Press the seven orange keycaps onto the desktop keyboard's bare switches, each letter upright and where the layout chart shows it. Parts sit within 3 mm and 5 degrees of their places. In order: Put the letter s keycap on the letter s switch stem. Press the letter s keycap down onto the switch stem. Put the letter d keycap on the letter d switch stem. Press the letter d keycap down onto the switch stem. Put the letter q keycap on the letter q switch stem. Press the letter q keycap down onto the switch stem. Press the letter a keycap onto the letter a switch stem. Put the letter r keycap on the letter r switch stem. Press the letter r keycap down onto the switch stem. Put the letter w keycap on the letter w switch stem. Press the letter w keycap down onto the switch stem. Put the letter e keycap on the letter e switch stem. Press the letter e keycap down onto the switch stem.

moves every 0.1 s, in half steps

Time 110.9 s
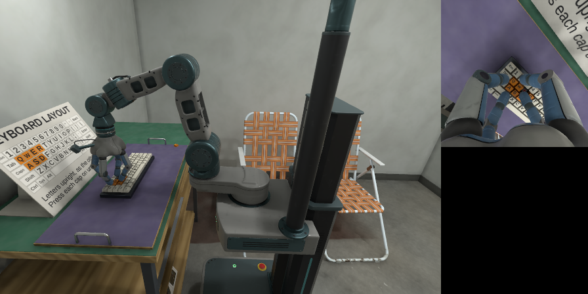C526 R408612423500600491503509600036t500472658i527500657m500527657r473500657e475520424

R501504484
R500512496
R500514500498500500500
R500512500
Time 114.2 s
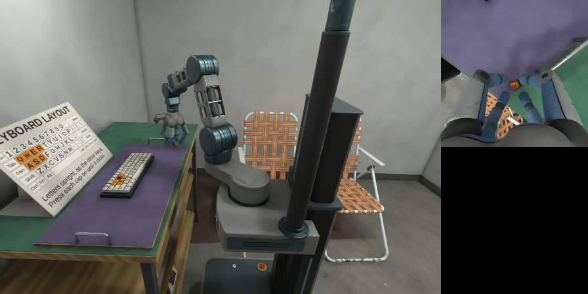C526 R447619519500600500503500600036t500472658i527500657m500527657r473500657e487523468

hold
hold
R500500500
R500500500500504500500
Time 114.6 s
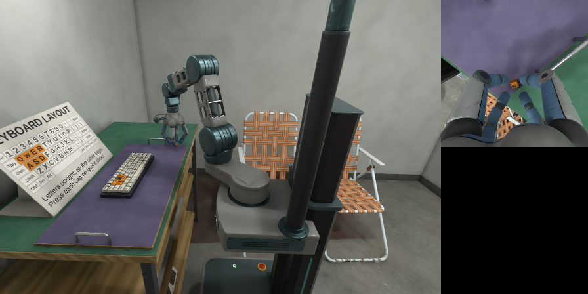C526 R447619519500600500503500600036t500472658i527500657m500527657r473500657e487523467

R502500500500522500500
R502502500500542500500
R502502500500552500500
R502502502500550500500t500505499i496500500m500496500r504500500
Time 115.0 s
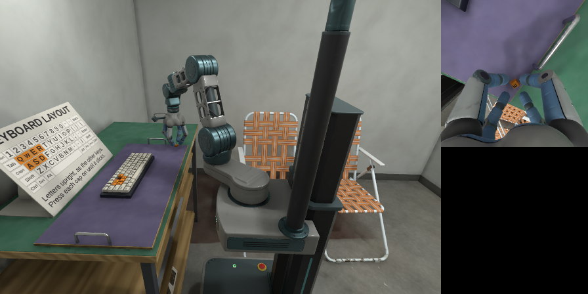C526 R447619519500600500533500595036t500472658i527500657m500527657r473500657e486523467

R502508502500532500500t500503499i497500499m500497499r503500499
R502516500t500504500i496500500m500497500r504500500
R500516500t500502499i497500499m500498499r503500499
R500512500t500504500i496500500m500497500r503500500
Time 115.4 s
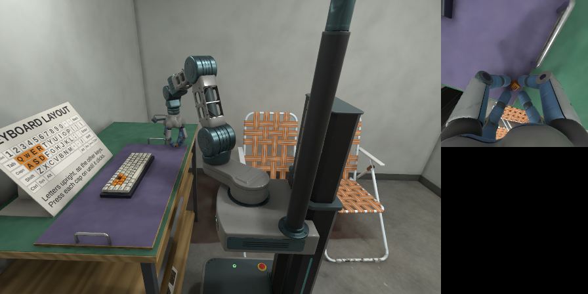C526 R448622520500600500541500591028t500477657i523500657m500524657r477500657e485524468

R500508500t500505500i496500500m500496500r504500500
Rm500497501
R500502500t500504501i496500501m500497501r504500501
Rt500505500i496500500m500496500r504500500
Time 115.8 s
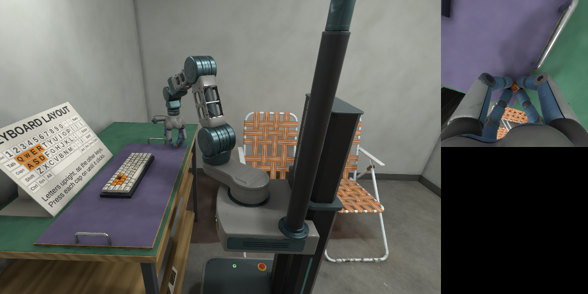C526 R448623519500600500541500591019t500482658i519500658m500520658r481500657e485524468

Rt500505500i495500500m500495500r504500500
Rt500506500i495500500m500495500r505500500
Rt500505500i495500500m500495500r505500500
Rt500502499i499500500m500499500r501500500
Rt500503498i497500498m500496498r503500498
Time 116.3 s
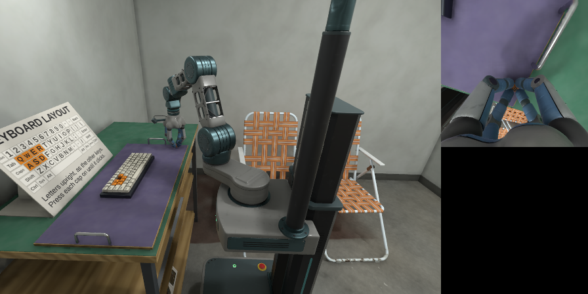C526 R448623519500600500541500591012t500486658i515500658m500516658r484500658e485524468

hold
hold
hold
R500498502
R500492502
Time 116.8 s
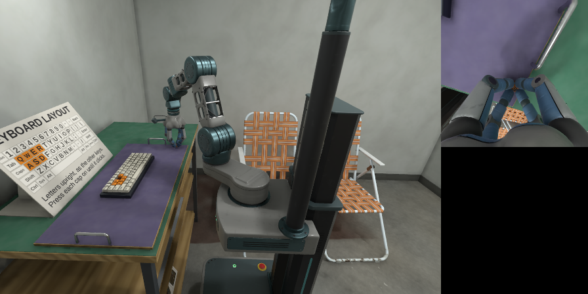C526 R448623519500600500541500591011t500486658i515500658m500516658r485500657e485524468

R500484500
R502480498
R500486500
R500496500
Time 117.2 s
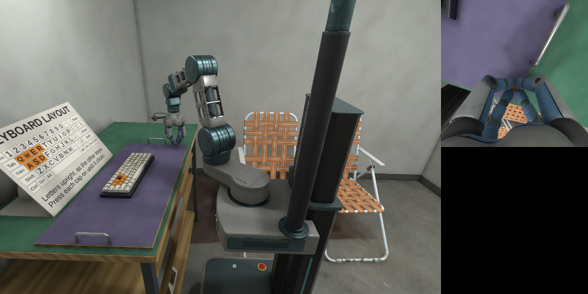C526 R448619520500600500541500591011t500486658i515500658m500516658r485500657e486523467

hold
hold
hold
Re494502496
Re485504487
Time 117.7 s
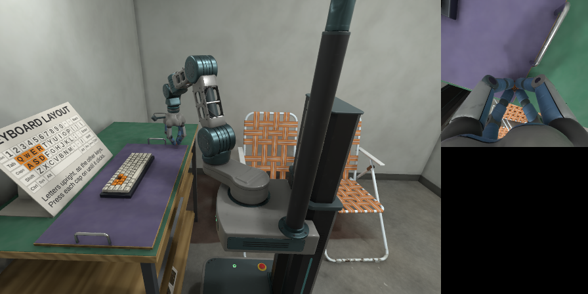C526 R448619520500600500541500591011t500486658i515500658m500516658r485500657e485523466

Re477506481
Re475506479
Re477508481
Re479510481
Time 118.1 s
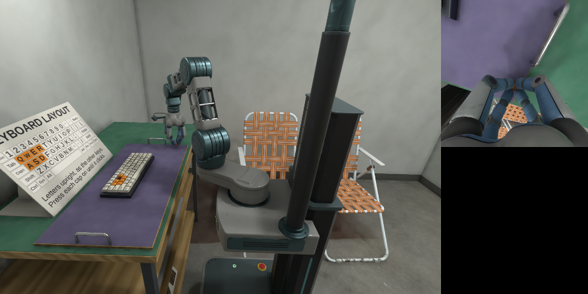C526 R448619519500600500541500591011t500486658i515500658m500516658r485500657e481525463

Re479512481
Re481514483
Re483514483
Re485518483
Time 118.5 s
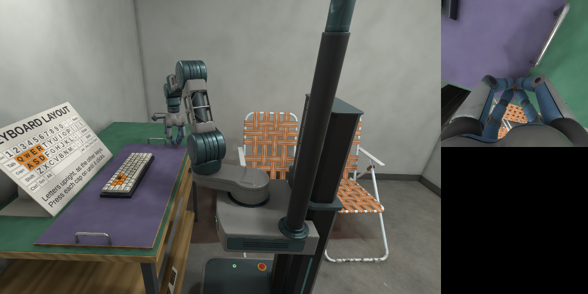C526 R448619519500600500541500591011t500486658i515500658m500516658r485500657e477527459

Re487518485
Re489522486
Re491522484
Re491528488
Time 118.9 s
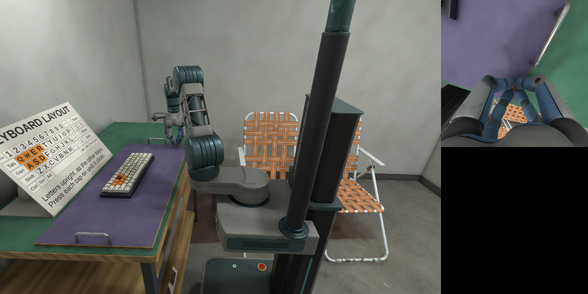C526 R448619519500600500541500591011t500486658i515500658m500516658r485500657e474532456

Re495526486
Re494530492
Re496534490
Re498532490
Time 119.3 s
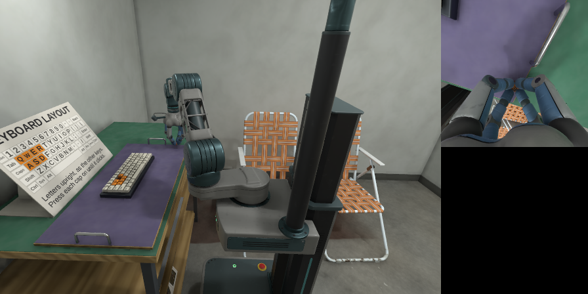C526 R448619519500600500541500591011t500486658i515500658m500516658r485500657e473538454

R500500500e498536492
hold
hold
hold
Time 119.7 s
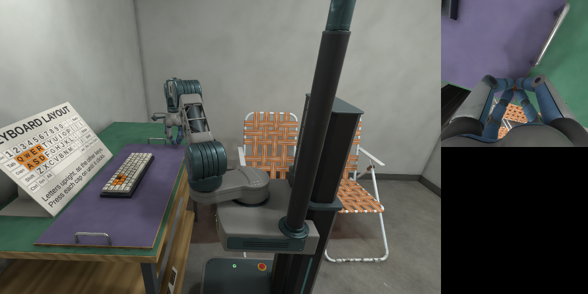C526 R448619519500600500541500591011t500486658i515500658m500516658r485500657e473543453

R493490486500516500500
R483478465500536500500
R473474439500558500500
R463478416500576500500
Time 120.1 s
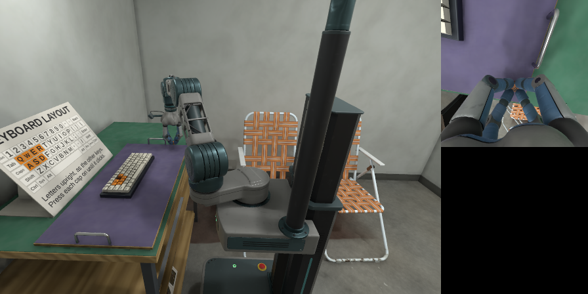C526 R445617515500600500557500582011t500486658i515500658m500516658r485500657e473540447

R456480400500588500500
R453482390500596500500
R451484388500600500500
R449486388500602500500
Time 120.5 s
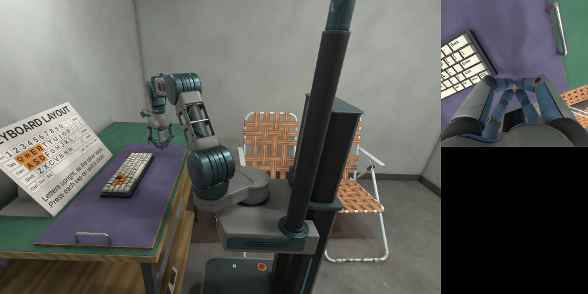C526 R434612490500600501598500522011t500486658i515500658m500516658r485500657e474534431

R449488388498602500500
R452490394498594500500
R467494427498564500500
R484498463500534500500
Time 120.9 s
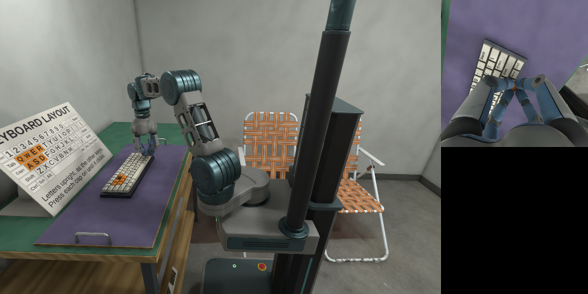C526 R426610470500600500593500463011t500486658i515500658m500516658r485500657e474530418

R493500484500518500500
R493500484498514500500
R493498484498514500500
R493498486500514500500
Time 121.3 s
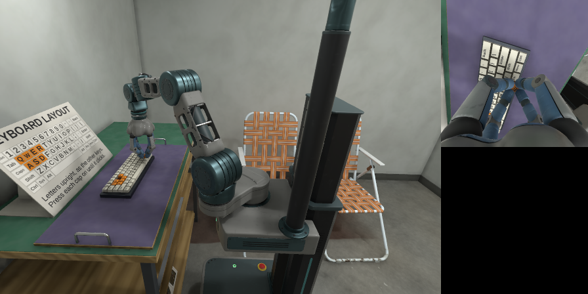C526 R423610466500600500586500448011t500486658i515500658m500516658r485500657e474530416

R491498488500514500500
R489496488500514498500
R493500486500516500500
R497502480500516500500
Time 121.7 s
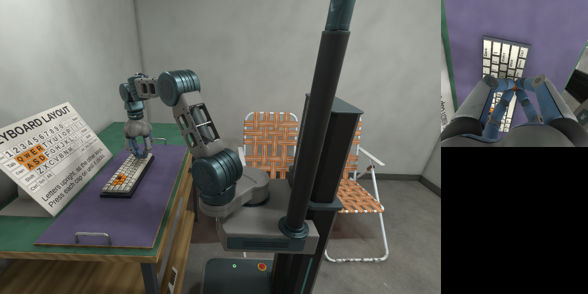C526 R421610463501600501580500439011t500486658i515500658m500516658r485500657e473531415

R497500478498516502500e514666493
R493500480498516504500e508662496
R497504480498518504500
R488504455498534502500
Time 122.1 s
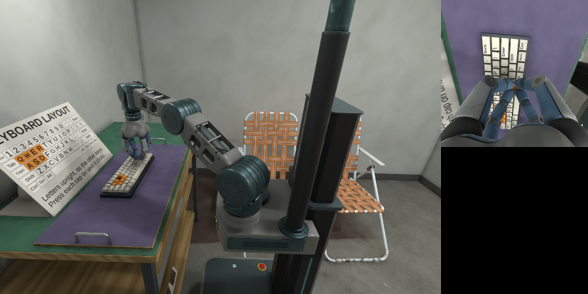C526 R420609459500600500572500431011t500486658i515500658m500516658r485500657e474553413

R467500425500564500500
R454500404500584498500
R456500400500586498500
R461504416500574498500
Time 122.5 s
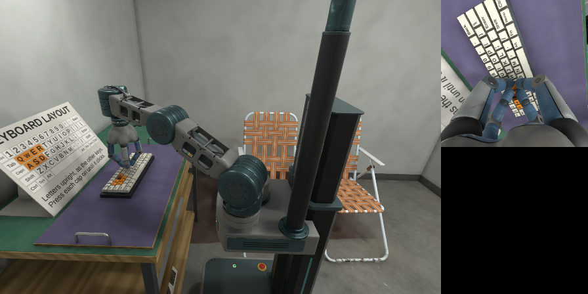C526 R412609441499600500527500404011t500486658i515500658m500516658r485500657e464554402

R471508437500558498500
R482508459500538496500
R493504482500518496500
hold
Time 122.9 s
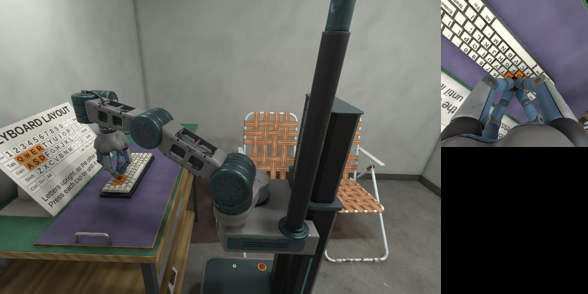C526 R408611432500600500497500400011t500486658i515500658m500516658r485500657e456555398

Rt500502499m500496498r502500499
hold
R500504502
R500514502
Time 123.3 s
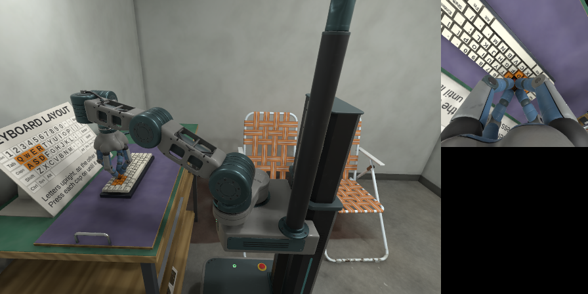C526 R408611432500600500497500400011t500486658i515500658m500516658r485500657e456554398

R500520504
R500518502
R500510502
R500504500
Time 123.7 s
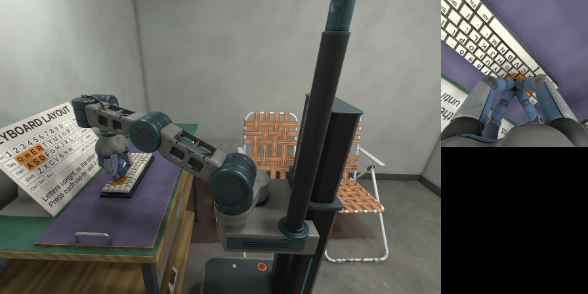C526 R408614432500600500497500400011t500486658i515500658m500516658r485500657e455558398

R500502500t500501499i498500499m500498499r501500499
R500502500t500501500i499500500m500499500r501500500
Rt500498500i502500500m500502500r498500500
Rt500496500i504500500m500504500r496500500
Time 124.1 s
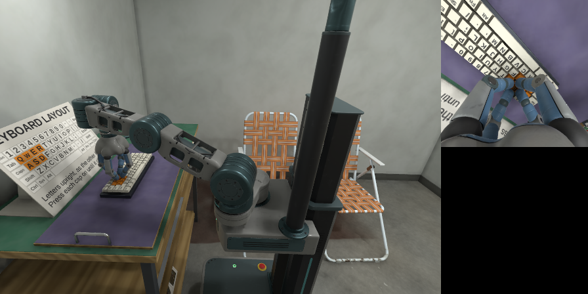C526 R408615432500600500497500400013t500485658i516500658m500517658r484500658e455558398

R500496500t500489500i510500500m500509500r490500500
R500494500t500488500i511500500m500510500r490500500
R500494500
Rr496500500
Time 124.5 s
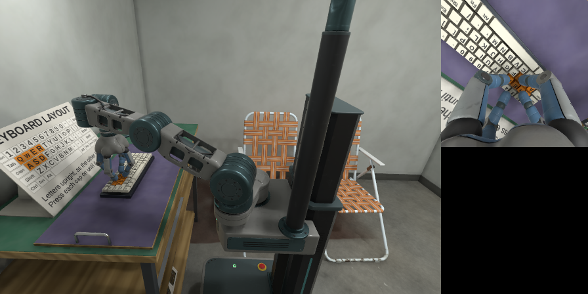C526 R408614432500600500497500400032t500474658i525500658m500525658r475500657e456557398

hold
Rt500500499
hold
R500498506504500500500
R501492516512500501500
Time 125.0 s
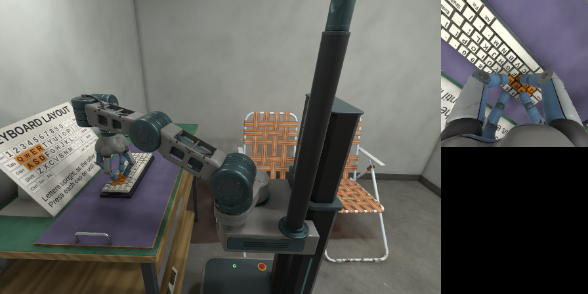C526 R408613433500600502497502400037t500472657i528500658m500528658r473500658e455557398

R501490522518500501500
R501492526520500501500
R499500522516500499500
R499508512
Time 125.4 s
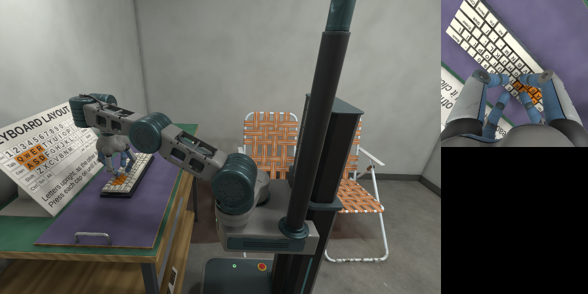C526 R408612438500599514497514401037t500472657i528500658m500528658r473500658e456558396

R500514504
R502514500
R500510500
Rm500501500
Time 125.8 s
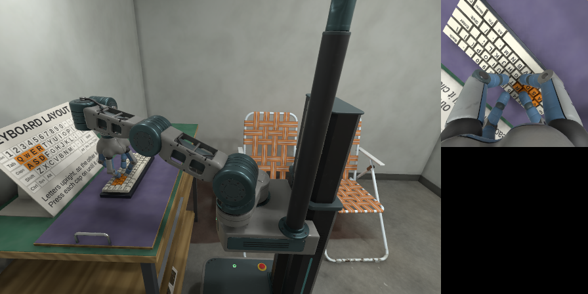C526 R408614438500599514497514401035t500472657i528500658m500526657r473500658e456560396

R500506502
Rm500502501
hold
R500498502498500500500t500489501i511500500m500516502r489500500
R500484504490500500500t500483500i517500500m500525501r483500500
R502464502482496501500t500486500m500526500
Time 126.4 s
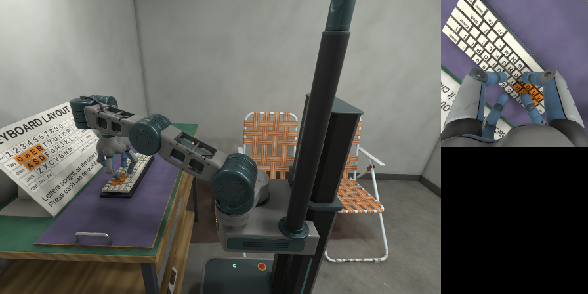C526 R408613438500599511497511401056t500463658i536500658m500538658r464500658e455558398

R504446500480488501500m500511500
R508432496484480499500m500499500
R512422489492476500500m500495500
R519420483498474500500
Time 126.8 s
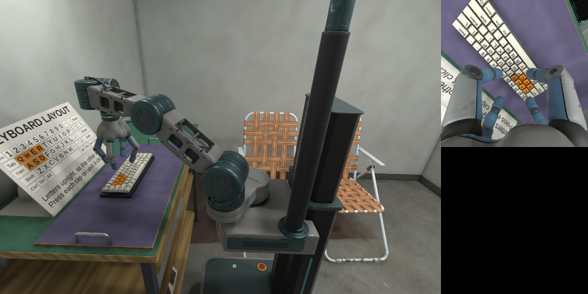C526 R410600437500600501510501401072t500456657i544500658m500547658r456500658e458544401

R525424479500476500500m500498500
R521444483498482500500
R510472492
R502494498500498498500
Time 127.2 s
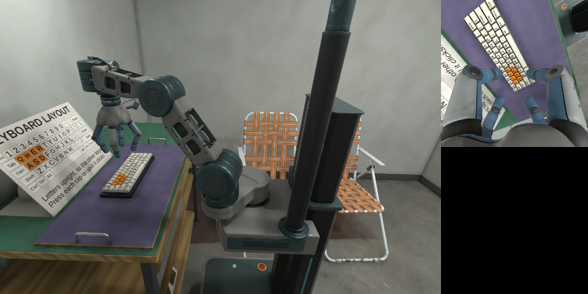C526 R414588434499600500523500403070t500456657i545500658m500545658r456500658e465532399

hold
R500500500500500500500
hold
R500500500
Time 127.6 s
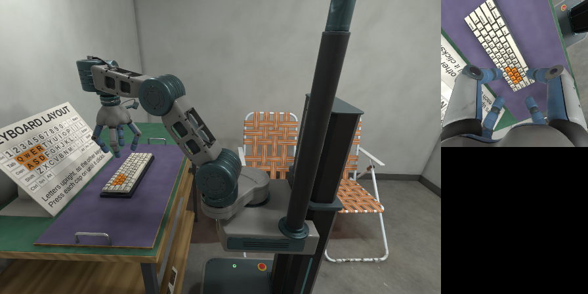C526 R414588434500600500523500403070t500456657i545500658m500545658r456500658e465532399

hold
hold
hold
hold
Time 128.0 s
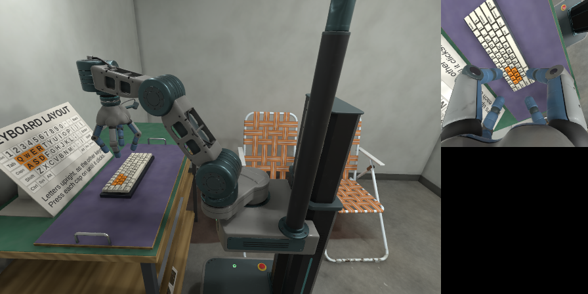C526 R413588434500600500523500403070t500456657i545500658m500545658r456500658e465532399

hold
hold
hold
hold
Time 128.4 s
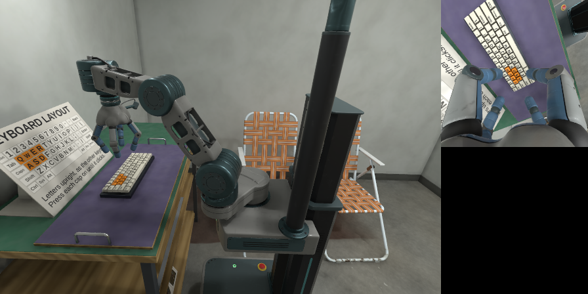C526 R413588434500600500523500403070t500456657i545500658m500545658r456500658e465532399

done
